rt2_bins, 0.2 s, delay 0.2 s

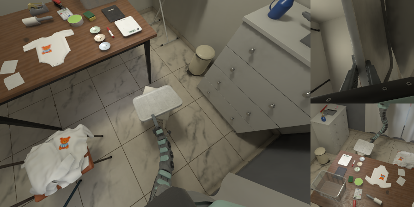R 457 -122 563, 97 -16 19, 18 -4 -98, 22. Base. Head -31 69. Camera 267 -29 1378, 31 -19 -93, -52 -85 0

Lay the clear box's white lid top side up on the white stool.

0 125 129 113 128 133 128 255 128 128 128 128 128
